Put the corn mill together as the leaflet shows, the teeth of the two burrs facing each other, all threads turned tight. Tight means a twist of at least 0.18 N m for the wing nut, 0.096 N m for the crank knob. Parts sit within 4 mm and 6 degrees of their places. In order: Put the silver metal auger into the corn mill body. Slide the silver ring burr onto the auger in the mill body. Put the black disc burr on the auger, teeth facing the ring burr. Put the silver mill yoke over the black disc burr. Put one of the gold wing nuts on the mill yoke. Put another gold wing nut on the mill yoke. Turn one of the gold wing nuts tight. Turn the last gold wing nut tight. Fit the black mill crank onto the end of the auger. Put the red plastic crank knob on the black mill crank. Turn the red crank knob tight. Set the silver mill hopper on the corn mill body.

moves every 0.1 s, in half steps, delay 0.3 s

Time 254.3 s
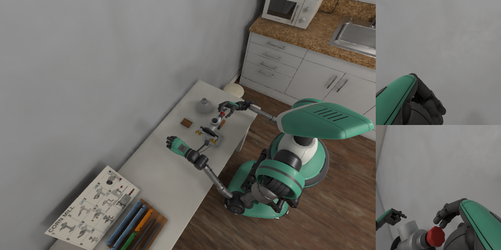C559 R536765428440500420437438547046t515516624i524577626m507577626r490540566l479539559e648791410 L455733366439553559552583479000t521456580i517452624m506456575r490460566l478461559e543783289

R500498500520498530500
R500500500513500520500
R500500500
hold
hold
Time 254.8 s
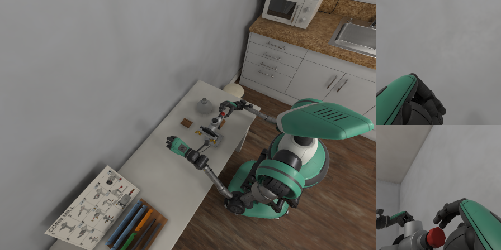C559 R536765428441500419458415531046t515516624i524577626m507577626r490540566l479539559e640790412 L455733366439553559552583479000t521456580i517452624m506456575r490460566l478461559e543783289

Rt500503500i500496500m500496500
Rt500505500i500495500m500494500
Ri500495500
Rt500504500i500494500m500494500
Rt500504500i500494500m500494500
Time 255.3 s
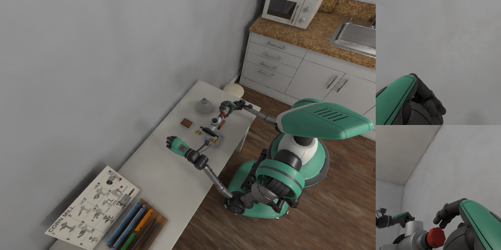C559 R536765428440500420460413529043t515518624i524576626m507575626r490540566l479539559e639790412 L455733366439553559552583479000t521456580i517452624m506456575r490460566l478461559e543783289

Ri500494500m500494500
Rt500504500i500494500m500500499
Rt500504500i500494500
Rt500504500i500499500
Rt500501500i500497499m500498500
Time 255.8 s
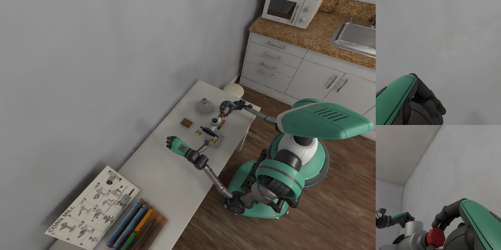C559 R536765428440500420460413529029t515524624i524567626m507569626r490540566l479539559e639790412 L455733366439553559552583479000t521456580i517452624m506456575r490460566l478461559e543783289

Rt500509498i499493498m499493499r500500499l500500499
Rt501517495i498488496m499489497r500500497l500500497
Rt502522493i498486496m499488496l501500497
Rr500500497
Ri498486496m500488496r500500497l501501497
Rt501514496i498490497m500491497
Rt501516496i498489497m500490497r499500497
Rt502519494i497488496m500489496r499500497l500500498
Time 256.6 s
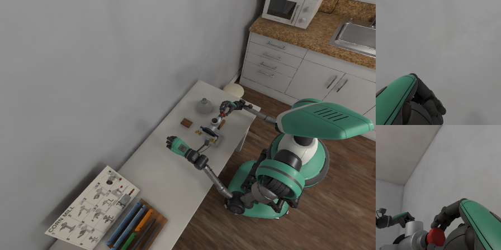C559 R536765428440500420460413529024t515527624i525564626m506569625r491540563l480539556e639790412 L455733366439553559552583479000t521456580i517452624m506456575r490460566l478461559e543783289

Rt502521493i497487496m500488496l500500498
Rr500501497
R500500500490500483500l500501499
R500500500474500461500l500501499
R500502500462500444500
R500502500456500438500r500501499l500501499
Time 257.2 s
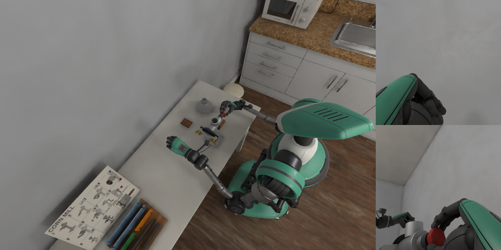C559 R536765428440500420461413529024t515527624i524564626m507568625r490540558l479540552e639790412 L455733366439553559552583479000t521456580i517452624m506456575r490460566l478461559e543783289

R501502498458500436500
R501504498458500436500
R501504498456500435500r499502499
R501504498456500435500
R501502498456500438500
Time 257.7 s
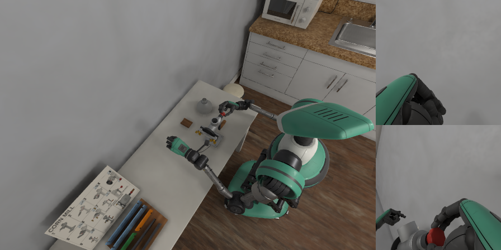C559 R536765428441500420431449551024t515528624i524565626m507569626r490542556l478541551e653788416 L455733366439553559552583479000t521456580i517452624m506456575r490460566l478461559e543783289

R502502497456500438500
R502502497456500435500
R504502498456500435500
R504502498456500435500
R504502498456500435500
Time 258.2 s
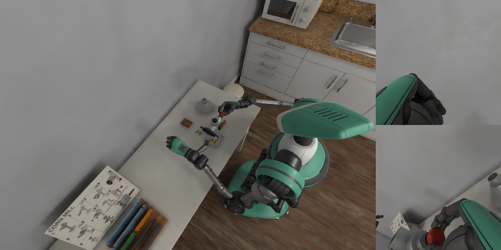C559 R535764428440500420420511559024t516528624i524565626m507569626r489543556l478542551e667768441 L455733366439553559552583479000t521456580i517452624m506456575r490460566l478461559e543783289

R504502498456500435500
R504502498456500435500
R504502498458498436500
R504500498456498438500t499520494
R504500498466498452500
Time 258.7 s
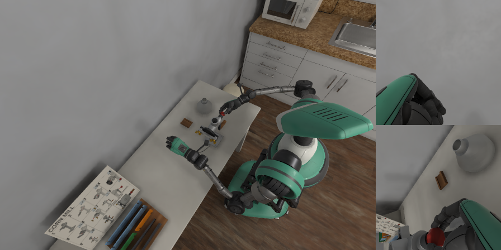C559 R535764428439500421443570543024t516528624i524565626m507568626r489543556l478542551e664747455 L455733366439553559552583479000t521456580i517452624m506456575r490460566l478461559e543783289

R504500498482500474500
hold
R507498498
R507498498500498500500
hold
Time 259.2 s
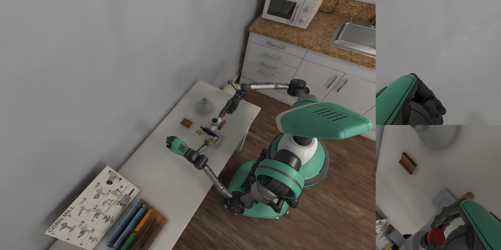C559 R535764428439500421479596517024t516527624i524564626m507568625r489543556l478542551e655747457 L454733366439553559552583479000t521456580i517452624m506456575r490460566l478461559e543783289

hold
R503498500500500500500
hold
hold
hold
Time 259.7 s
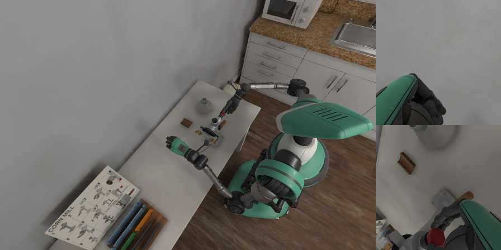C559 R535764428439500421479596517024t516527624i524564626m507568625r489543556l478542551e655747457 L454733366439553559552583479000t521456580i517452624m506456575r490460566l478461559e543783289

Rt500517495i498489497m499491497
Rt500507499i499496499m500496499
Rt500499500i500501500m500501500
Rt500499500i500501500
Rt500498500i500502500m500502500
Rt500498500i500502500m500502500
Rt500495500i499505500m500505500r500499501l500500501
Rt500491500i499512499m500508500r500498504l500499504
Rt500493500i499510499m500506499r500499503l500499503
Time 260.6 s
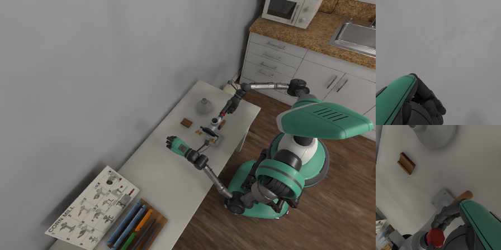C559 R535764429439500421479596517029t515525624i524567626m506570626r489543556l478542551e655747457 L455733366439553559552583479000t521456580i517452624m506456575r490460566l478461559e543783289

Ri500506499r500498506l501498505
Ri500501500r500500504l500500503
Rr500500504l500500503
R501500498502500501500i500499500r500500502l500500502
R501502496506498509500m500499500r500500502
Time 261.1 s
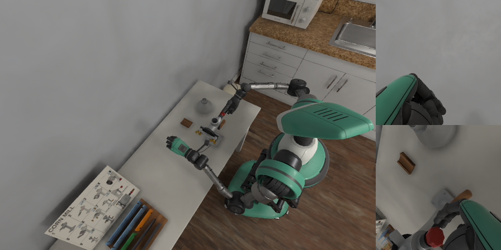C559 R535764428439500421479596517046t515517624i523578625m506578625r490541561l478540555e655747457 L455733366439553559552583479000t521456580i517452624m506456575r490460566l478461559e543783289

R502506491511496518500r500500502l501500501
R502504491518496526500r500500502l501500501
R501502496520498530500
R500498500523500532500r500499501
R502498501522500534500l500499501
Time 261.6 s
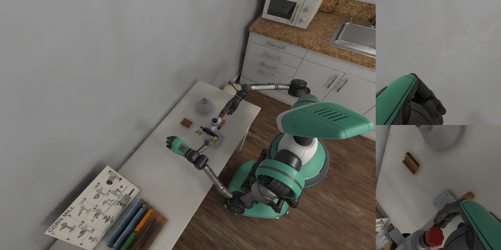C559 R535765427441500420471593521046t515516624i523577625m506577625r490541565l478540558e656747457 L455733366439553559552583479000t521456580i517452624m506456575r490460566l478461559e543783289

R501498498522500534500
R502500501522500534500
R500500500523500532500
R500500500523500532500
R501498498522500534500
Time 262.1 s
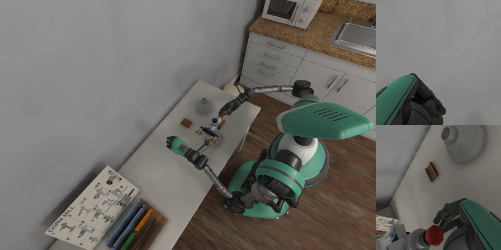C559 R535765427441500419447576539046t515516624i523577625m506577625r490540566l478539560e662748456 L455733366439553559552583479000t521456580i517452624m506456575r490460566l478461559e543783289

R501500498521500533500
R500500500521502533500
R500500500522502534500
R501498498522500534500
R500498497522500534500
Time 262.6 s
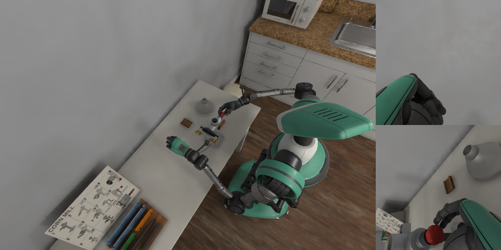C559 R535765427441500419429549551046t515516624i523577625m506577625r490540566l478539560e666751453 L455733366439553559552583479000t521456580i517452624m506456575r490460566l478461559e543783289

R498498499523500532500
R500500500523500532500
R500500500524500535500
R501500498524500535500
R501500498522500534500
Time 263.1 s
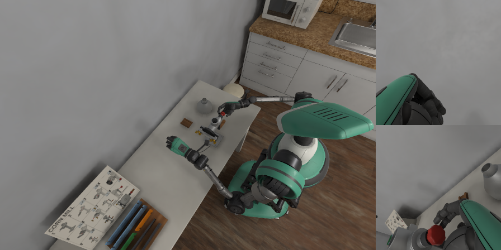C559 R535765427441501419420516559046t515516624i523577625m506577625r490540566l478539560e667763445 L455733366439553559552583479000t521456580i517452624m506456575r490460566l478461559e543783289

R500500500522500534500
R498500499522500534500
R498498499524500535500
R500498497525500533500
R501498498523500532500
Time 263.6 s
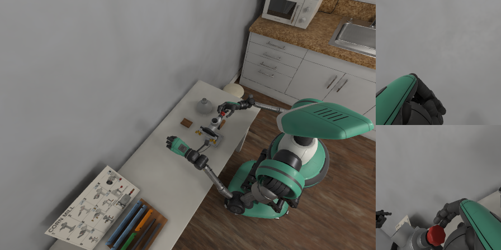C559 R536765427441500419421481558046t515516624i523577625m506577625r490540566l478539560e663781427 L455733366439553559552583479000t521456580i517452624m506456575r490460566l478461559e543783289

R500498500522500534500e464518468
R500500500522500534500
R500500500523500532500
R500500500523500532500
R500498500522500534500
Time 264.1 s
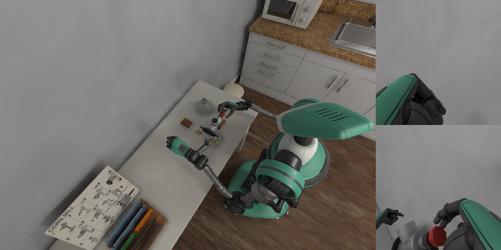C559 R536765427441500419431448551046t515516624i523577625m506577625r490540566l478539560e653789414 L455733366439553559552583479000t521456580i517452624m506456575r490460566l478461559e543783289

R500500500522500534500
R500500500523500532500e462498501
R500500500522500531500e474494518
R500500500516500522500
hold
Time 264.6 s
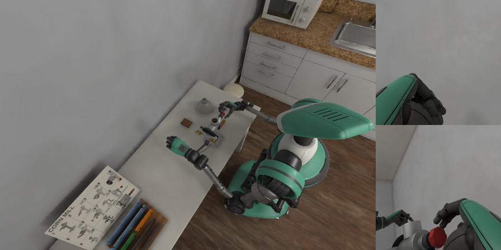C559 R536765427441500420450422537046t515516624i523577625m506577625r490540566l478539560e643791410 L455733366439553559552583479000t521456580i517452624m506456575r490460566l478461559e543783289

hold
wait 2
Rt500502500i500498500m500498500
Rt500505500i500496500m500496500
Ri500496500m500496500
Rt500505500i500496500m500496500
